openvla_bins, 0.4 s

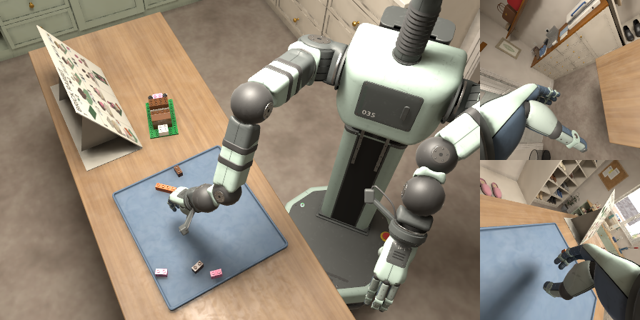R -162 147 1348, 0 57 82, -74 -55 38, 35, tips 12 16 104, 20 64 105, 5 63 105, -9 34 56. L 265 231 927, 0 57 82, 41 -75 52, 81, tips 13 10 103, 18 -89 104, 3 -89 105, -11 -90 102. Base. Camera 1280, 0 -58 -82

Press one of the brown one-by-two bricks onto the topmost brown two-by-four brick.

151 199 95 129 132 135 111 128 128 128 128 128 128 128 128 128 128 128 128 128 128 128 128 128 128 255 128 128 128 128 128 128 128 128 128 128 128 128 128 128 128
